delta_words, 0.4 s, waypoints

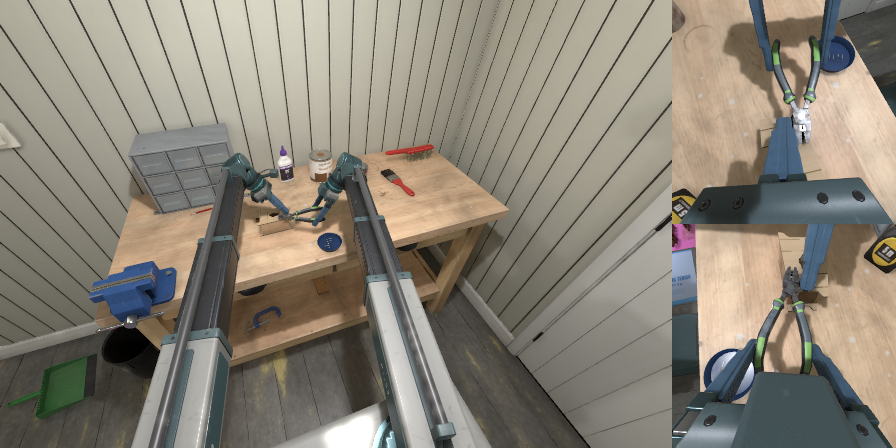R -79 672 766, -51 86 -5, -10 0 100, 77. L -189 666 784, 54 84 6, 9 1 -100, 0. Camera 1618, 0 68 73, 100 0 0

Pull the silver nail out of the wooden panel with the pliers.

R up 2 away 1 tipleft 1 close 9 L down 4 near 1 tipnear 1 tipleft 2
